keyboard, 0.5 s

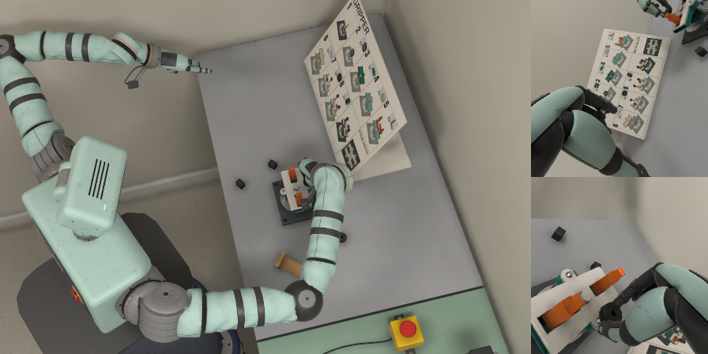R -14 1732 841, -2 100 4, -47 -4 88, 11, tips 13 24 105, 13 56 106, 5 38 53. L -310 1615 1116, 32 89 33, -94 26 22, 61, tips 13 11 103, 13 -89 104, 5 -37 63. Base. Camera 1838, -6 89 44, 100 7 0

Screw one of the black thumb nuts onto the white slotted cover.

R> d1 f8 w1 k1 x11 L> x1
